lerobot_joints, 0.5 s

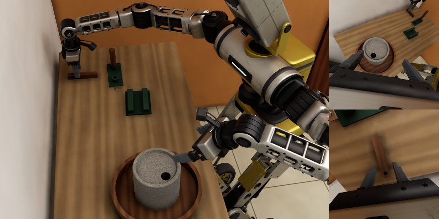R joints 74 59 -75 45 -96 85 -172, 483 -563 39, -1 0 -100, 39 92 0, 48. L joints 131 73 -109 126 -60 56 -14, 386 159 286, 31 -62 -72, -90 -44 -1, 110. Torso joints 325. Base. Camera 755 687 1091, -33 -60 -72, -88 48 0
{"right_j1.pos": 73.7, "right_j2.pos": 59.4, "right_j3.pos": -75.3, "right_j4.pos": 44.7, "right_j5.pos": -96.0, "right_j6.pos": 84.9, "right_j7.pos": -172.4, "right_grip.pos": 44, "left_j1.pos": 130.8, "left_j2.pos": 73.1, "left_j3.pos": -109.3, "left_j4.pos": 125.9, "left_j5.pos": -60.1, "left_j6.pos": 56.1, "left_j7.pos": -13.9, "left_grip.pos": 100, "t1.pos": 325.2, "forward.pos": 0.0, "left.pos": 0.0, "turn_left.pos": 0.0}

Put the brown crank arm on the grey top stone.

{"right_j1.pos": 75.1, "right_j2.pos": 59.3, "right_j3.pos": -84.1, "right_j4.pos": 44.1, "right_j5.pos": -90.1, "right_j6.pos": 79.6, "right_j7.pos": -172.7, "right_grip.pos": 44, "left_j1.pos": 130.7, "left_j2.pos": 73.1, "left_j3.pos": -109.3, "left_j4.pos": 125.9, "left_j5.pos": -60.1, "left_j6.pos": 56.1, "left_j7.pos": -13.9, "left_grip.pos": 100, "t1.pos": 325.5, "forward.pos": 0.1, "left.pos": -0.2, "turn_left.pos": 0.0}
